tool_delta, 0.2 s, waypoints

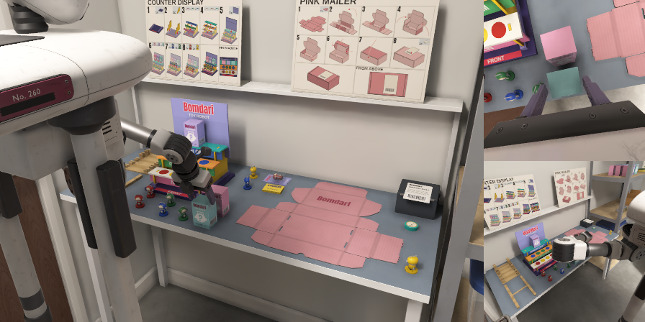R -150 636 1130, 19 90 38, 89 0 -46, 68. Base. Camera 737, -2 41 91, 100 4 0

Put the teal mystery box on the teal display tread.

R500499507
